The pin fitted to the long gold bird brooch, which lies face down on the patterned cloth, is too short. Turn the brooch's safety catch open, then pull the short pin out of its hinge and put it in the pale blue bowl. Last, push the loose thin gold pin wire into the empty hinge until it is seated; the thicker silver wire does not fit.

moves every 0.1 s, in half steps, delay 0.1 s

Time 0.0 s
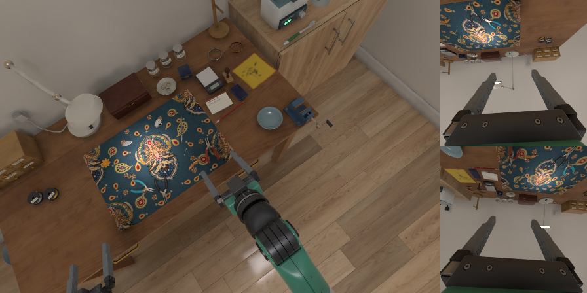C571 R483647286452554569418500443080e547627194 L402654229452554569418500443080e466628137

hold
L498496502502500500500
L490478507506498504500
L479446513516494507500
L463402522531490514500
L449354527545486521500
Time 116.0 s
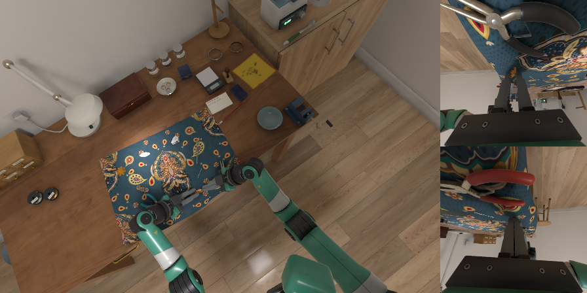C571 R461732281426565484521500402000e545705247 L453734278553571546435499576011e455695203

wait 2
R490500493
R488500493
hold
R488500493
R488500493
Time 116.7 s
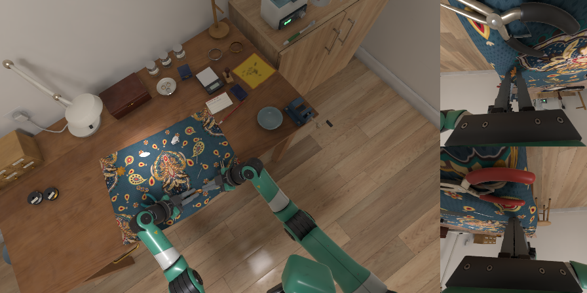C571 R460732281426565484521500402000e544705247 L453734278553571546435499576011e455695203

R488500493
hold
hold
hold
hold
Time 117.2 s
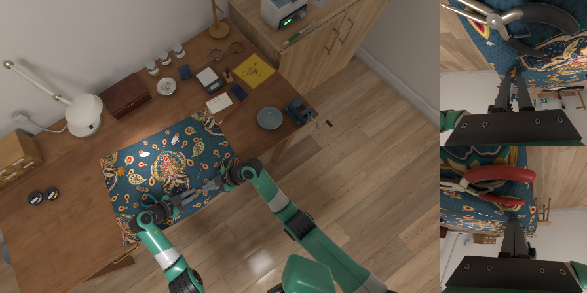C571 R460732281426565484521500402000e544705247 L453734278553571546435499576011e455695203

hold
R494500494
R498500496
R502500498
R506500500
R506500500
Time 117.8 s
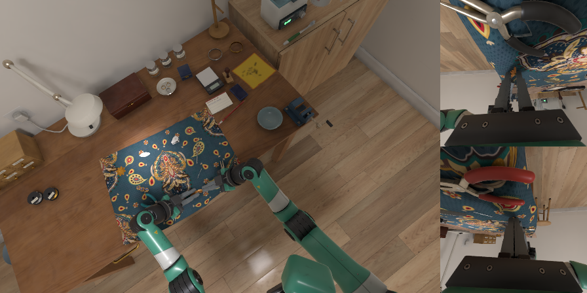C571 R460732281426565484521500402000e544705247 L453734278554571545436500576011e455695203

R508500500
R506500500
hold
hold
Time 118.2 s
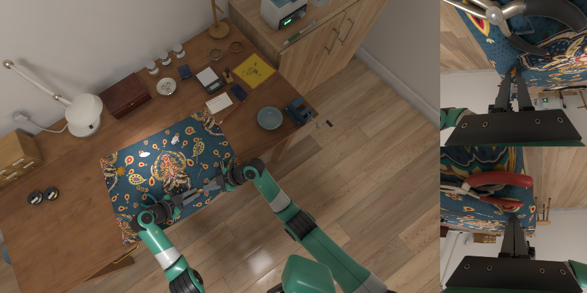C571 R461732281425564484522500402000e545706247 L454734278554571545436500577011e456695203

hold
R502500500
hold
hold
R502500500500500500508
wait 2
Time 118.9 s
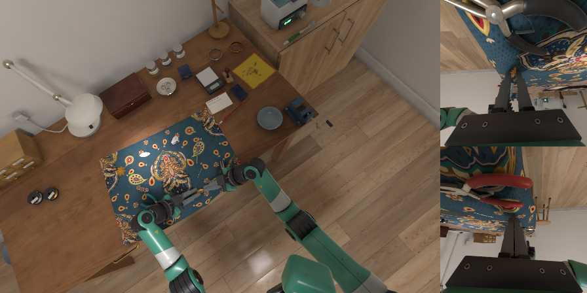C571 R462732281425564483521500402000e545706247 L454734278555571545436500577011e456695203

R500500500
L500502500
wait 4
R500504500
R498506502500502500500
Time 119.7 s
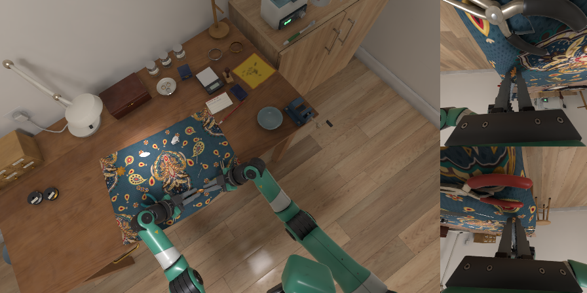C571 R462732281425564483522500402006e545706247 L454734278555570545436500577011e456695203

R498508502
R500506500500504500500
R500504500
hold
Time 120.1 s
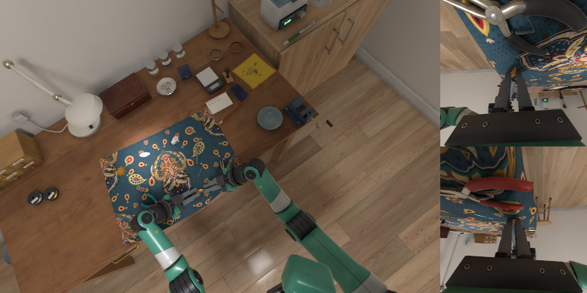C571 R462733281425564484520500402006e545707246 L454734278555570545436500577011e456695203

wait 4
R502500500500498500500
hold
R504500500
hold
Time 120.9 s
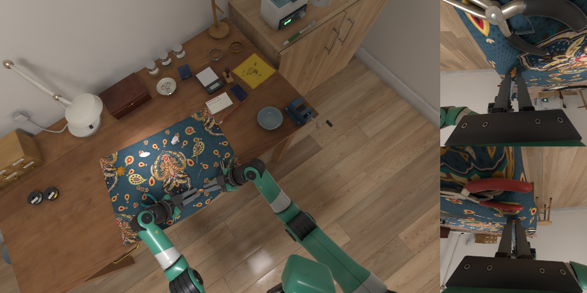C571 R462733281425564484520500402006e546707246 L454734278555570545436500577011e456695203

hold
hold
R500500500500500500494
hold
hold
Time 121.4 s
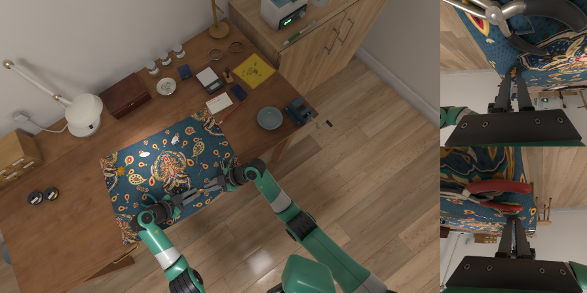C571 R462733281425564484521500402005e546707246 L454734278555570545436500577011e456695203

hold
hold
hold
R498500498
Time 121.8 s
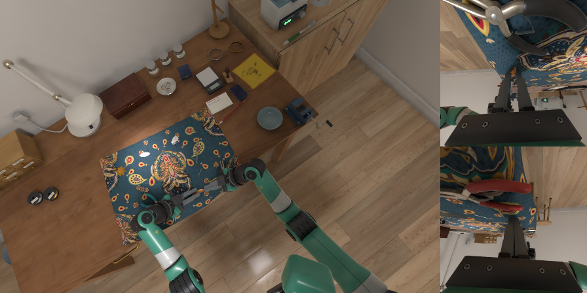C571 R462733281425564484521500402000e546707246 L454734278555570545436500577011e456695203

R496500498
R494500496
R494500498
R494500496
R492500496
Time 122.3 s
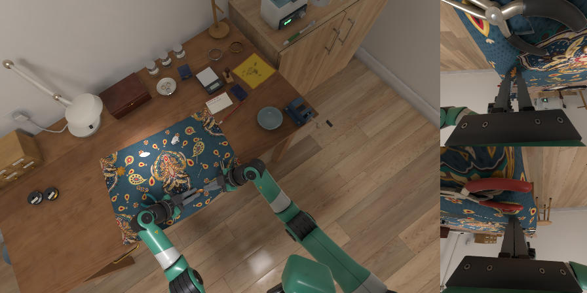C571 R462733281425564484520500402000e546707246 L454734278554571545436500577011e456695203

R490500497
R490500495
R490500495
R488500495
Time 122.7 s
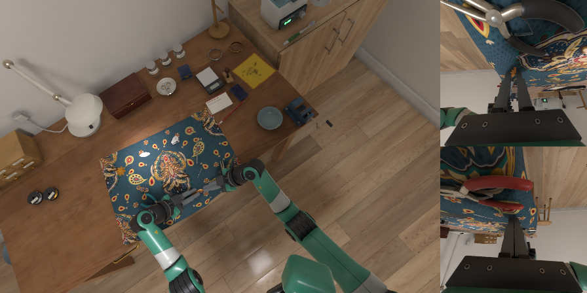C571 R461733281425565484520500402000e545707246 L453734278554571546436500577011e455695203

hold
hold
R490500495
hold
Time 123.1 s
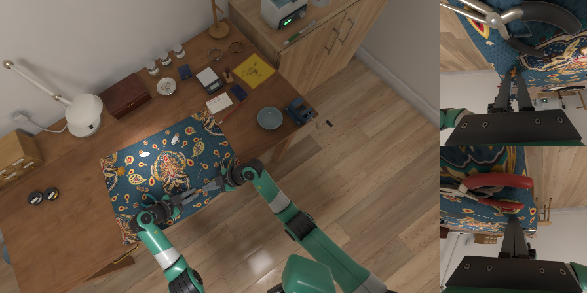C571 R461733281425565484520500402000e545706246 L453734278553571546435500576011e455695203

hold
hold
hold
R490500495
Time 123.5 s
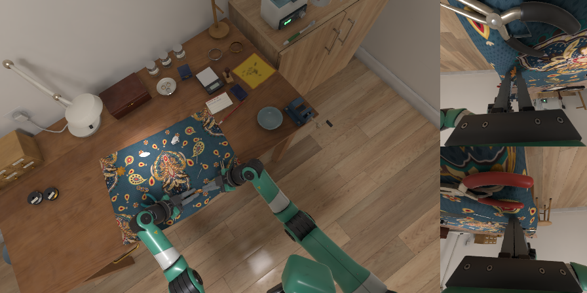C571 R460733281426565485520500402000e545706246 L453734278553571546435500576011e455695203

R488500495
hold
R486500493
hold
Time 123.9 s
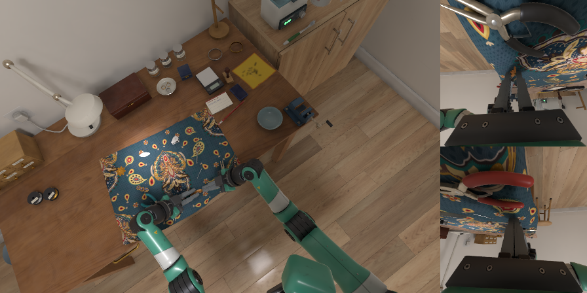C571 R460733281426565484520500402000e544706246 L453734278553571546435499576011e455695203

R486500493
hold
hold
hold
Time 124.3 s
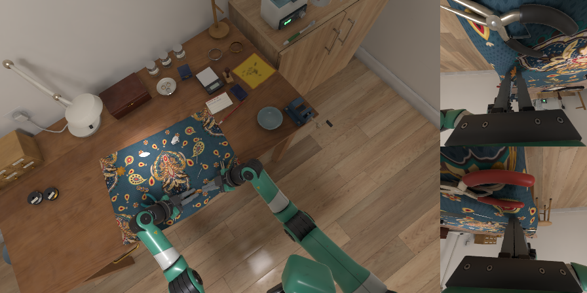C571 R460733281426565485520500402000e544706246 L452734278553572546435499576011e455695203

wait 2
R488500493
R486500493
R483500491
hold
R483500491
R483500491
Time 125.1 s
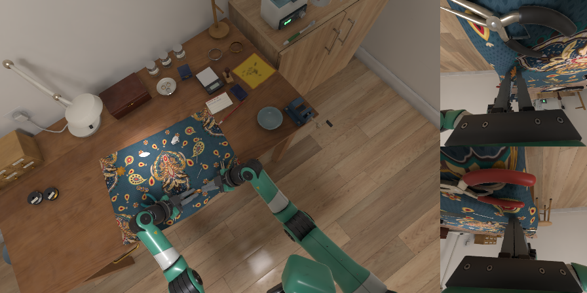C571 R460733281426565485520500402000e544705246 L452734278553572546435499576011e455695203

hold
hold
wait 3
R483502491
hold
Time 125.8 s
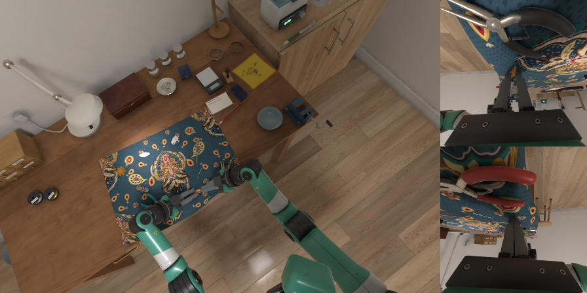C571 R459733281426565485520500402000e544705246 L452734278552572546435499576011e455695203

R481502489
hold
R481500491
hold
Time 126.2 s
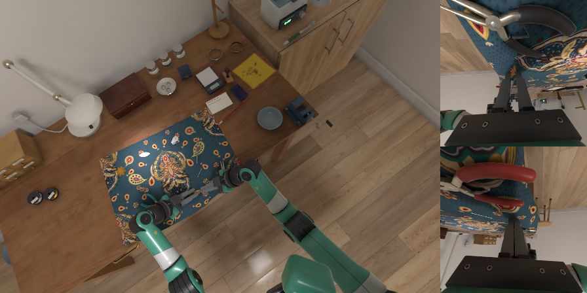C571 R458733280426565484521500402000e543705246 L452733278553572546435499576010e455695203

hold
hold
hold
L504508496498502500495
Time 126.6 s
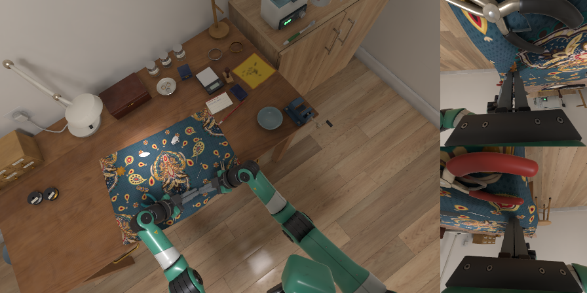C571 R457733279426565483521500402000e543704246 L454733279554570546436499577003e455695203

hold
hold
R498500502
hold
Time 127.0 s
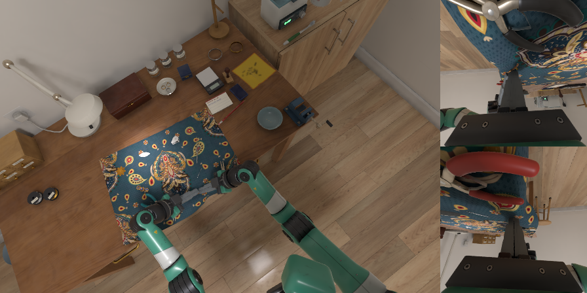C571 R457733279425564483521500402000e543704246 L454732279555570546436499577000e455695203

hold
hold
R500500498500500500500 L500500498500500500500
hold
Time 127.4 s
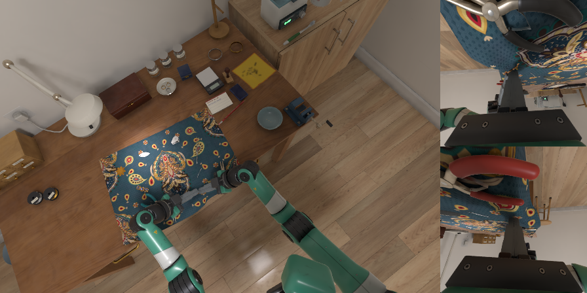C571 R457733279425564484521500402000e543705246 L454732279555570546436499577000e455695203

hold
hold
hold
hold
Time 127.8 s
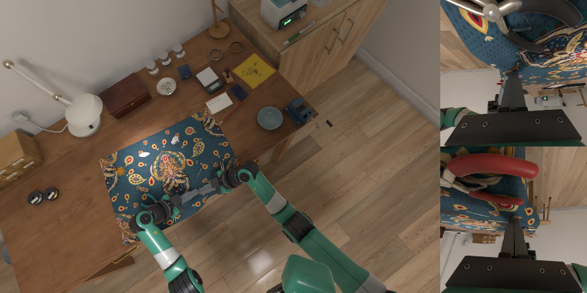C571 R457733279425564483521500402000e543705246 L454732279555570546436499577000e455695203

hold
hold
hold
hold
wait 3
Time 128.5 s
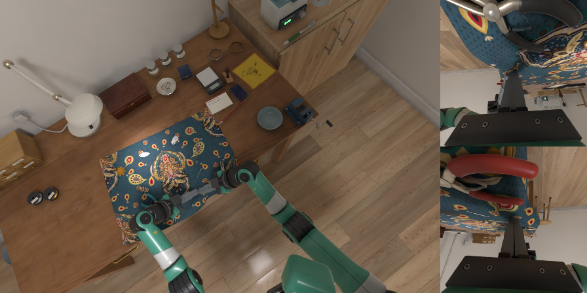C571 R457733279425564483521500402000e543705246 L454732279555570546436499577000e455695203

L498492498
L494482496498500500513
L481478489
L469478484498500500522
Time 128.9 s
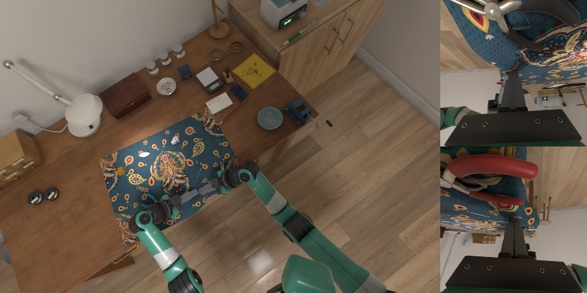C571 R457733279425564483521500402000e543705246 L453731278555570546436499577000e455694203

R500502500 L465486482498500500500
L471492482
L481496487
L488500493
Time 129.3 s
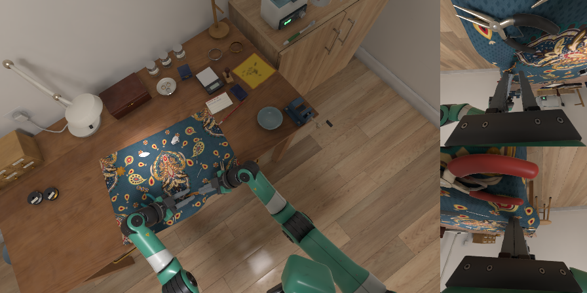C571 R457733279425564483521500402000e543705246 L448728276555570545436500577022e452690202

hold
L496500498500500502503
hold
hold
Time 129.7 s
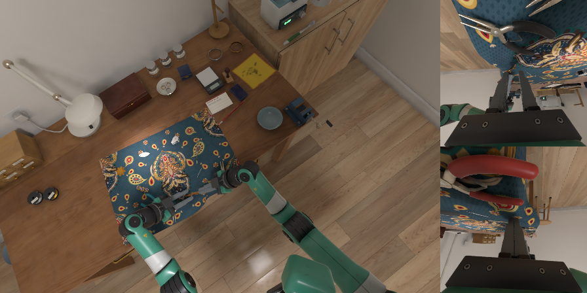C571 R457733279425564483521500402000e543705246 L447728275554571545436500577022e451689202

hold
hold
hold
hold
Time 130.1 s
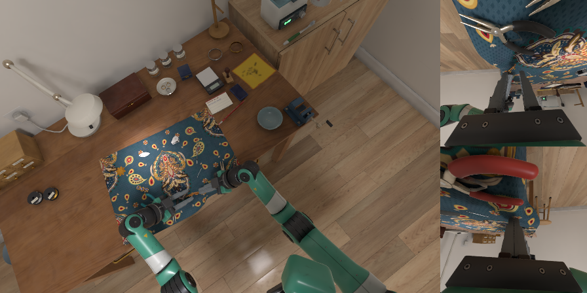C571 R457733279425564483521500402000e543705246 L447728275554571545436500577025e452690202

hold
hold
hold
hold
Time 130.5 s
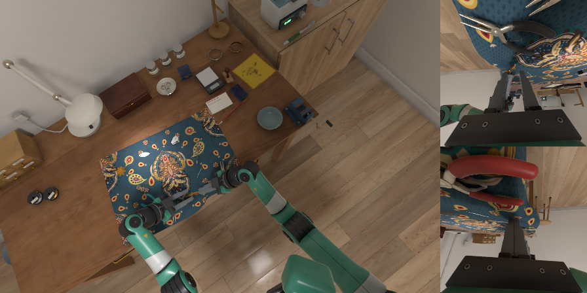C571 R457733279425564483521500402000e543705246 L447728275554571545436500577025e452690202

hold
hold
hold
hold
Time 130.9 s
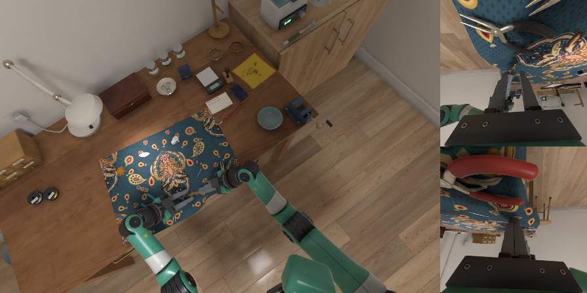C571 R457733279425564483521500402000e543705246 L447728275554571545436500577025e452690202

hold
hold
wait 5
R502500500500500502500
R504498498500500506500
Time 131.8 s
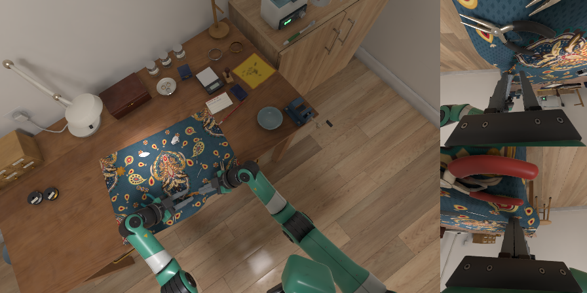C571 R457733279425564483521500402000e543705246 L447728275554571545436500577025e452690202

hold
R504498496498500506500
hold
hold
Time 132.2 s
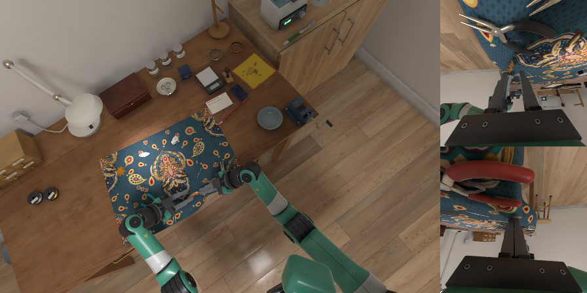C571 R457733278423562483521500402000e544707245 L447728275554571545436500577025e452690202

hold
hold
hold
hold
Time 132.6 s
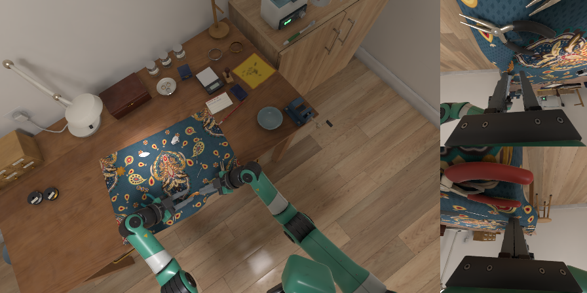C571 R457733278423561483521500402000e544707245 L447728275554571545436500577025e452690202

R500500500500498502500
R498500500500496502500
R498500502500494502500
R498500502500494502500
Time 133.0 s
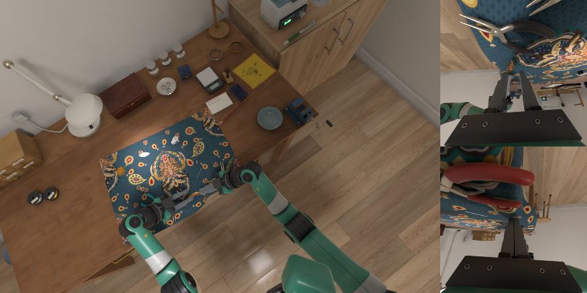C571 R457733278423561482522500403000e544707245 L447728275554571545436500577025e452690202

hold
hold
hold
hold
hold
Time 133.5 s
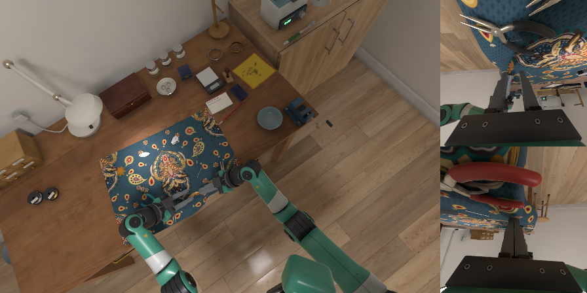C571 R457733278423560481525500403000e544705246 L447728275554571545436500577025e452690202

hold
R502502500
R502504500
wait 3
R500502498
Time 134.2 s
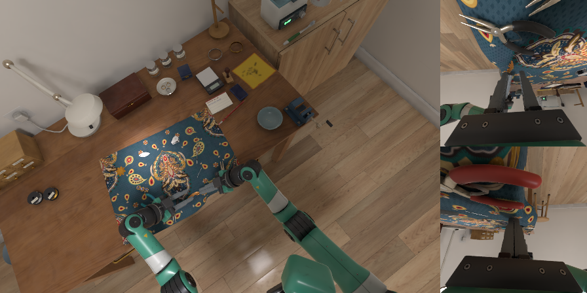C571 R457733278422560481525500403000e544706246 L447728275554571545436500577025e452690202

hold
hold
R500502498500498500500
R500502500500496500500
hold
